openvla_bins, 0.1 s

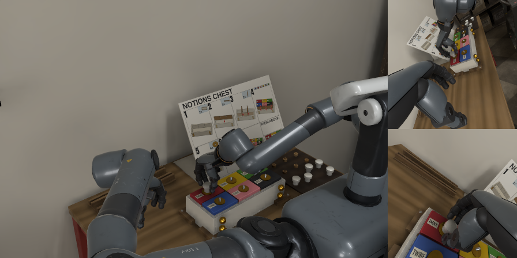R 41 169 1344, 1 86 51, -56 -42 72, 30, tips 17 23 124, 26 70 125, 6 69 125, -14 43 57. L -110 207 1096, 0 86 51, -43 45 -78, 66, tips 17 -6 124, 27 -88 125, 6 -88 125, -13 -40 67. Base. Camera 936, 0 -87 -50

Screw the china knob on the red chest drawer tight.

128 128 128 128 95 108 77 128 128 128 128 128 127 128 128 128 128 128 128 128 128 128 128 128 128 175 128 128 128 128 128 128 128 128 128 128 128 128 128 128 128
